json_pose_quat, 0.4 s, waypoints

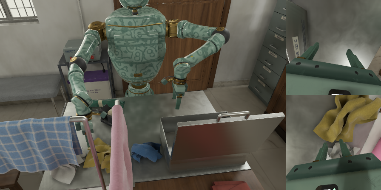R 703 -236 55, 26 0 -97, 89 38 24, 38. L 483 206 98, 9 -8 -99, -100 0 -9, 90. Base. Camera 1322 26 769, -81 0 -59, 2 100 -3
{"right": {"position": [0.703, -0.236, 0.055], "rotation": [0.109, 0.552, 0.823, 0.075], "gripper": 0.038}, "left": {"position": [0.483, 0.206, 0.098], "rotation": [0.001, -0.706, 0.706, -0.062], "gripper": 0.090}, "base": [0.000, 0.000, 0.000]}

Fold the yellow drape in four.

{"right": {"position": [0.706, -0.235, 0.020]}}
